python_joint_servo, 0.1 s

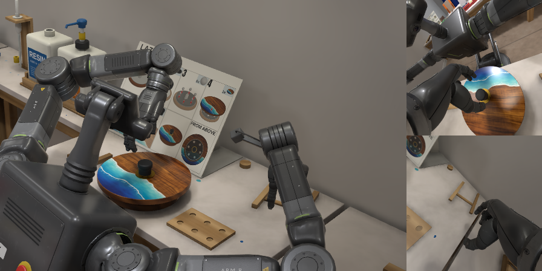R joints 133 55 -76 109 88 -84 37, 571 -207 129, 0 1 -100, 95 32 1, 47, tips 15 4 123, 15 89 124, 6 43 74, -10 40 66, -22 39 60. L joints 145 39 -95 88 151 -112 -95, 457 173 149, 0 0 -100, 93 37 0, 69, tips 16 -5 124, 24 -89 126, 6 -89 125, -10 -42 63, -22 -40 56. Torso joints 48. Camera -443 -940 890, 64 63 -45, 72 -69 7
right.servo_j([2.324, 0.965, -1.321, 1.896, 1.531, -1.468, 0.648])
right.gripper.move(0.047)
right.move_thumb(0.015, 0.004, 0.123)
right.move_index(0.015, 0.089, 0.124)
right.move_middle(0.006, 0.043, 0.074)
right.move_ring(-0.010, 0.040, 0.066)
right.move_little(-0.022, 0.039, 0.060)
left.servo_j([2.528, 0.676, -1.654, 1.531, 2.644, -1.954, -1.654])
left.gripper.move(0.069)
left.move_thumb(0.016, -0.005, 0.124)
left.move_index(0.024, -0.089, 0.126)
left.move_middle(0.006, -0.089, 0.125)
left.move_ring(-0.010, -0.042, 0.063)
left.move_little(-0.022, -0.040, 0.056)
torso.move(0.048)

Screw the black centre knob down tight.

right.servo_j([2.317, 0.966, -1.325, 1.897, 1.528, -1.463, 0.648])
right.move_thumb(0.014, 0.004, 0.123)
right.move_index(0.015, 0.090, 0.124)
right.move_ring(-0.010, 0.041, 0.066)
right.move_little(-0.021, 0.039, 0.060)
left.servo_j([2.569, 0.762, -1.683, 1.562, 2.661, -1.901, -1.540])
left.gripper.move(0.070)
left.move_thumb(0.016, -0.004, 0.124)
left.move_ring(-0.010, -0.041, 0.064)
left.move_little(-0.021, -0.040, 0.058)
torso.move(0.049)
